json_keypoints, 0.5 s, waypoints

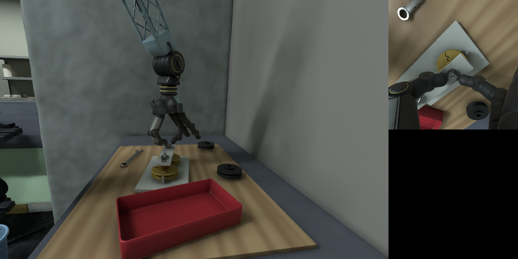R 647 288 103, 0 0 -100, 80 60 0, 19, tips 0 -22 158, 30 123 159, 0 20 160, -30 124 157. Camera 629 -373 299, 16 96 -21, 99 -16 2
{"arm": {"points": [646.7, 287.9, 222.6, 631.0, 276.7, 102.6, 662.2, 300.0, 102.6], "thumb": [0.0, -22.3, 158.2], "index": [30.3, 123.0, 158.6], "middle": [0.0, 19.9, 160.3], "ring": [-30.3, 124.5, 157.0]}}

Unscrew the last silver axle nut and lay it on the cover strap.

{"arm": {"points": [648.0, 285.9, 223.3, 630.2, 293.8, 103.3, 666.3, 279.1, 103.3], "thumb": [0.0, -22.7, 158.3], "index": [30.3, 124.6, 157.5], "middle": [0.0, 20.6, 160.2], "ring": [-30.3, 124.0, 157.4]}}
